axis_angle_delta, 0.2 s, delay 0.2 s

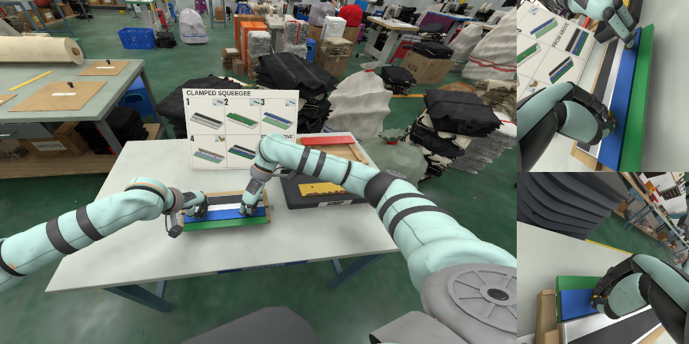R 431 -130 58, 0 -1 -100, -55 84 -1, 3, tips 11 31 103, 18 41 101, 3 52 104. L 466 23 59, 0 1 -100, -59 81 1, 0, tips 15 -35 102, 17 -50 105, 4 -45 102. Base. Camera 141 -29 565, 63 -25 -73, -32 -95 4

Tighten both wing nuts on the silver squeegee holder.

right position: -0.2 0.3 0.1; rotation: 0.01 0.00 -1.00 37.1; gripper: 0.0; thumb: 0.5 1.7 -0.6; index: -0.1 -0.1 0.0; middle: 0.0 -0.8 -0.3
left position: 0.1 -0.2 -0.1; rotation: -0.01 0.01 -1.00 37.9; thumb: -0.1 -0.9 -0.3; index: 0.0 1.2 -0.3; middle: 0.0 0.0 0.2
base: 0.0 0.0 0.0
